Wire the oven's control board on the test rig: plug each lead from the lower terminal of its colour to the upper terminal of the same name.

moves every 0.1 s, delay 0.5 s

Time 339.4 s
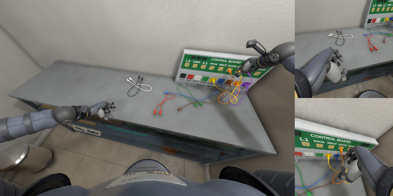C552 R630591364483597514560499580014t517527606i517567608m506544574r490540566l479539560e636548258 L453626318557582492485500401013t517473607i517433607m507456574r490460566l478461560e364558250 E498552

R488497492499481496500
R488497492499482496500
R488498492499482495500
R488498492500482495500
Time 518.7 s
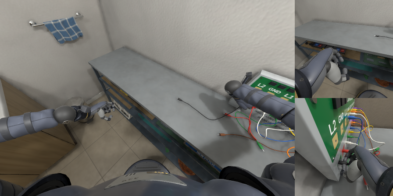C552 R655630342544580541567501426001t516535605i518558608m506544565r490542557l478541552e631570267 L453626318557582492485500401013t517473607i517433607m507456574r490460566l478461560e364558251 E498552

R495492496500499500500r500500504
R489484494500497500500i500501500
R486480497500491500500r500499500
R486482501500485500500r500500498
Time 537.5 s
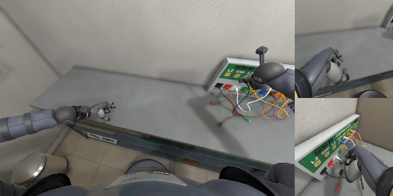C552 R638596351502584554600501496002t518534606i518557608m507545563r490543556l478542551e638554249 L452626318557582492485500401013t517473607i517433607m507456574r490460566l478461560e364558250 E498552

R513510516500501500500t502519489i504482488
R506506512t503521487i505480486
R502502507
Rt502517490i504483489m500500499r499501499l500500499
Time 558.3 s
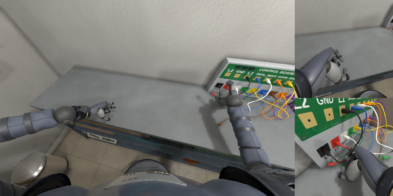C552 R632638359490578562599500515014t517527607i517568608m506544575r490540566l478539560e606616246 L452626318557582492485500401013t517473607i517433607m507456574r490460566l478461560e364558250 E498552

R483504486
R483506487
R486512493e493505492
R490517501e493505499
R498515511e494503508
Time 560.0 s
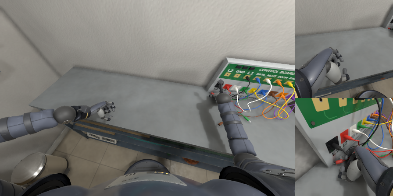C552 R629646369491578562599500514014t517527607i517568608m506544575r490540566l478539560e601618255 L452626318557582492485500401013t517473607i517433607m507456574r490460566l478461560e364557250 E498552

R501503501
R501505501i499500500
R501506501
R500506501
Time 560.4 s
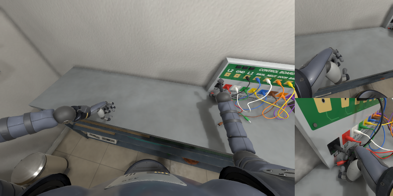C552 R629646371491578562599500514013t517527607i517567607m506544575r490540566l478539560e601617257 L452626318557582492485500401013t517473607i517433607m507456574r490460566l478461560e364558250 E498552

R500506501i499501501
R500506501
R500506501
hold
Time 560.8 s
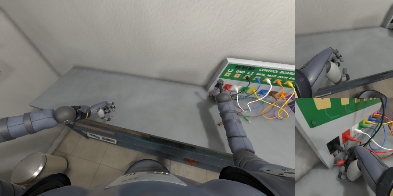C552 R630647371491578562599500514013t517527607i517567607m506544575r490540566l478539560e600618257 L452626318557582492485500401013t517473607i517433607m507456574r490460566l478461560e364558250 E498552

Rt501504500i500497502
Rt500505499i500496501
Ri500496501
Rt500503500i500496501
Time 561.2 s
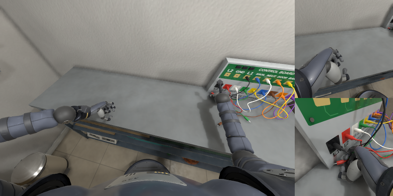C552 R630648372491577563599500514013t517527607i517566607m506544575r490540566l478539560e600618258 L453626318557582492485500401013t517473607i517433607m507456574r490460566l478461560e364558251 E498552

Ri500496501
Rt500502500i500496501
Rt500502500i500496501
Rt500503500i500496501
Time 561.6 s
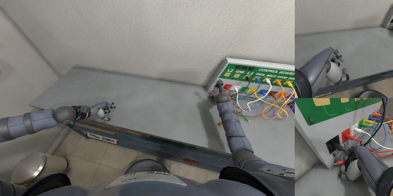C552 R630648371491577563599500514008t517531606i518563607m506543574r490540566l478539560e600618258 L452626318557582492485500401013t517473607i517433607m507456574r490460566l478461560e364558251 E498552

Rt500503500i500496501
Rt500503500i500496501
Rt500503500i500496501
Rt500503500i500496500
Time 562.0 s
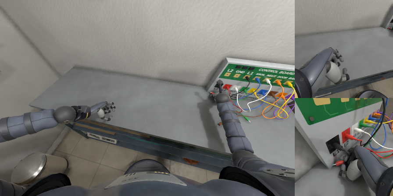C552 R630648371491578562599500514002t517534606i518559607m506543574r490540566l479539560e600618258 L453626318557582492485500401013t517473607i517433607m507456574r490460566l478461560e364558251 E498552

Rt500503500i501496500
Rt500504500i501496499
Rt500505499i501496499
Rt500505499i500496499
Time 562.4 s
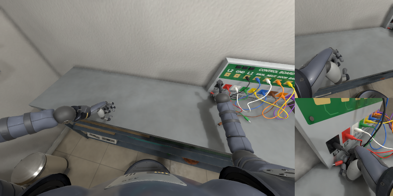C552 R630648371491578562599500514000t517537607i519554608m506543574r490540566l479539560e600618258 L452626318557582492485500401013t517473607i517433607m507456574r490460566l478461560e364558251 E498552

Rt500505499
Rt500506499
hold
Rt501505498i500499499
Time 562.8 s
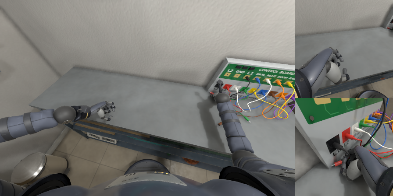C552 R630648371491578562599500514000t517539607i520551608m506543574r490540566l479539560e600618258 L452626318557582492485500401013t517473607i517433607m507456574r490460566l478461560e364558251 E498552

R500504500t501505496i501496497m500500499r500500499l500501499
R500505499t502507495i502493496m501500497r500500497l501501498
R500505497t502510494i502491494l501501497
R499504495i501491494m500500497r500500497
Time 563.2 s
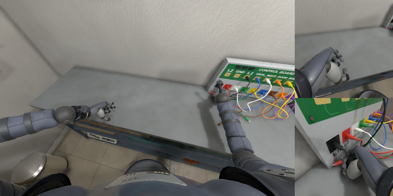C552 R630648371491578562599500514000t517541608i519551609m506543575r490540566l478539560e600618258 L452626318557582492485500401013t517473607i517433607m507456574r490460566l478461560e364558251 E498552

R499504492m500500497r500500497l500500498
R499504490m500500497r500500497l500500498
R499504489m500500497r500500497l500500498
R500504488m500500497r500501497l500501498
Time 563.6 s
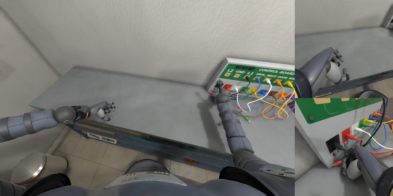C552 R630648371491578562599500515000t517541607i520551608m506544573r490540565l479539559e600618257 L452626318557582492485500401013t517473607i517433607m507456574r490460566l478461560e364558251 E498552

R500503487m500500497r500501497l500501498
R500503487m500500497l500501498
R499503487m500500497r500501498l500501498e504500486
R499503487
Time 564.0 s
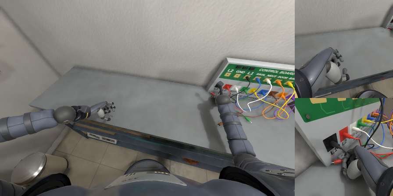C552 R630649368491578562599500515000t516542607i519551608m507544569r490540561l479540555e600618255 L452626318557582492485500401013t517473607i517433607m507456574r490460566l478461560e364558251 E498552

R500503488m500501498l499501499
R500503490r499501499
R500503491m500501499
R500503494r500501499
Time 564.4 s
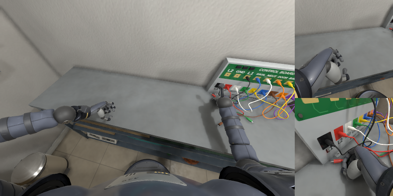C552 R630649363491578562599500515000t516542607i519551608m507544565r490541558l479541552e601619250 L452626318557582492485500401013t517473607i517433607m507456574r490460566l478461560e364558250 E498552

R501503496r500501500
hold
hold
hold
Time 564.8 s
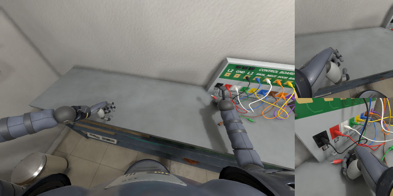C552 R629649359491578562599500515000t516542607i519551608m507545563r490542556l478542551e602619245 L452626318557582492485500401013t517473607i517433607m507456574r490460566l478461560e364558251 E498552

hold
R500503496
R499503493
R499503490
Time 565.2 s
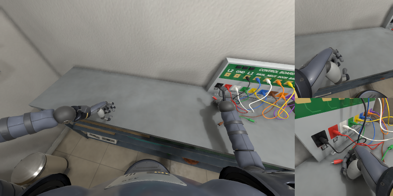C552 R629649358491578562599500515000t516542607i519551608m507545563r490543556l478542550e602619244 L453626318557582492485500401013t517473607i517433607m507456574r490460566l478461560e364558250 E498552

R499503489
R498503488
R498503488
R498503488
R498503489
R499503491
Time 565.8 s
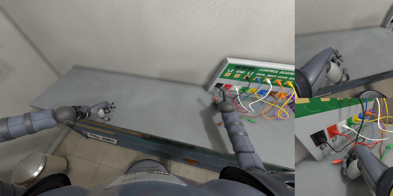C552 R629649356491578562599500515000t516542607i519551608m507545563r490543556l478542550e602619242 L452626318557582491485500401013t517473607i517433607m507456574r490460566l478461560e364558250 E498552

R499503493
R500501496t502503496i501497496m500500502r500499502l501499502
R500498498t501494500i499508499m500499504r500499504l501497504
R500493497t501486500i498515500m500499509r500497507l500498505e505497497
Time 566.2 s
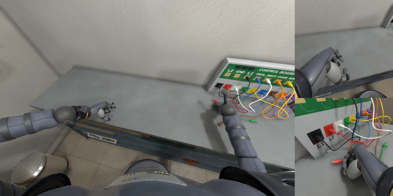C552 R628649351491578562599500515000t516542607i519551608m507545563r490543556l478542550e602620237 L452626318557582492485500401013t517473607i517433607m507456574r490460566l478461560e364558250 E498552

R500489496t500486501i498516501m500499506r500498507l500498507
R501487496i499509500r500499505
R501488495t500496500i500503500m500500504
R501491496r500500502
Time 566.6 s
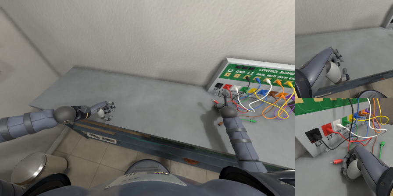C552 R628649349491578562599500515000t516542607i519551608m507545563r490543556l478542551e602620235 L452626318557582492485500401013t517473607i517433607m507456574r490460566l478461560e364558250 E498552

R501495497r500500501
R500497499
hold
hold
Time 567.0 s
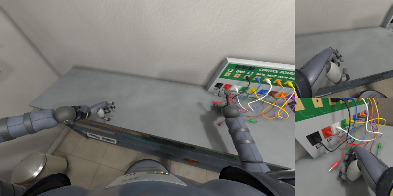C552 R628645347491578562599500514012t517528607i517567608m507544571r490540565l479539558e604618234 L452626318557582492485500401013t517473607i517433607m507456574r490460566l478461560e364557250 E498552

hold
hold
R500499502500494500500
R499499505499488499500
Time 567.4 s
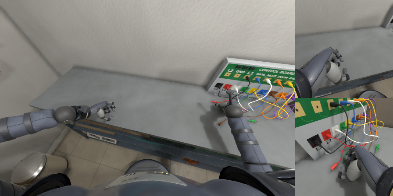C552 R628642346491578562599500514014t517527607i518567608m507544574r490540566l479539559e605618232 L452626318557582492485500401013t517473607i517433607m507456574r490460566l478461560e364557250 E498552

R499499507499485499500
R498499507499483499500e523480498
R498499508499483499500e525477499
R498499508499483499500e524476502
R498499508498483500500e522475504
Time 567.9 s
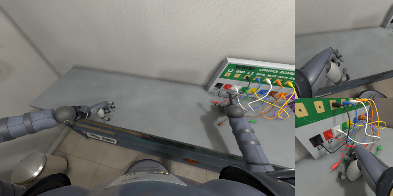C552 R628642347487578561598500520014t517527607i518567608m507544574r490540566l479539559e606617232 L452626318557582492485500401013t517473607i517433607m507456574r490460566l478461560e364557250 E498552

R497500507498483500500e521474506
R497501507499483499500
R497503507499483499500
R498504506499483499500
